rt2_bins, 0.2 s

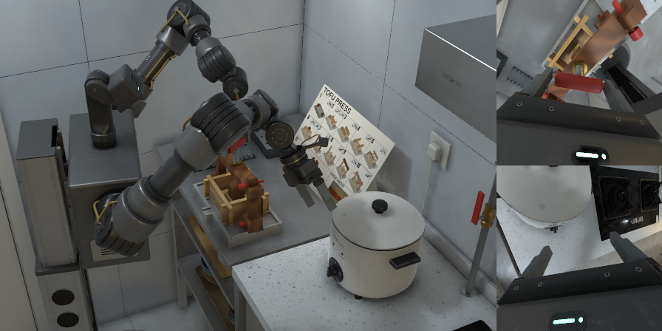R 566 -241 293, 42 -41 -81, 18 -84 51, 110. L 422 127 254, 0 0 -100, -76 -65 0, 94. Base. Camera 112 -1501 1316, 17 81 -56, 98 -21 0

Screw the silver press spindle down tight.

0 128 128 128 128 128 128 0 128 128 128 128 128 129 96 128 128 128
